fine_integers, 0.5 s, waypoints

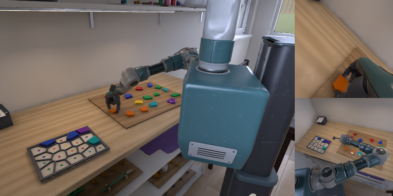R 482 -320 25, 1 0 -100, 95 -32 1, 21, tips 15 21 125, 15 71 126, 7 44 74, -10 40 66, -21 40 59. Base. Camera 87 480 503, 23 -88 -42, -96 -27 2
48226,-31998,2454,25488,18228,121,2097,1537,2121,12468,1534,7069,12617,656,4366,7432,-1026,3999,6589,-2123,3964,5907,0,0,0

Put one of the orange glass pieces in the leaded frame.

48226,-31998,4954,25600,18029,-1,597,1611,3335,12176,1638,5716,12267,661,4377,6916,-1021,4048,6139,-2123,3964,5607,7,7,-5
